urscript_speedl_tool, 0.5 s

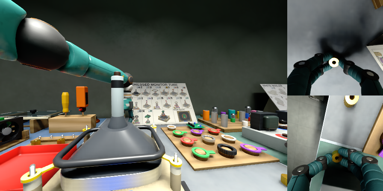R 412 177 211, 0 100 0, -43 0 90, 10, tips 0 -13 145, 12 14 146, -12 15 146. L -89 176 472, -1 100 0, 57 0 82, 10, tips 0 14 145, 12 -13 146, -12 -13 146. Base. Head -7 2. Camera 197, 0 4 100, 100 0 0

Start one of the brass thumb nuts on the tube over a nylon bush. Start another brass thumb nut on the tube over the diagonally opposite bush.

speedl(in_tool([0.000, 0.000, 0.000, 0.00, 0.00, 0.00]), a=5) # right
rq_move(255) # right
set_thumb([0.000, 0.000, 0.000]) # right
set_index([0.000, -0.004, 0.000]) # right
set_middle([0.000, -0.005, -0.001]) # right
speedl(in_tool([0.000, 0.000, 0.000, 0.00, 0.00, 0.00]), a=5) # left
rq_move(255) # left
set_thumb([0.000, 0.000, 0.000]) # left
set_index([0.000, 0.000, 0.002]) # left
set_middle([0.000, 0.004, -0.002]) # left
set_base([0.000, 0.000, 0.000])
set_head([0.00, 0.00])
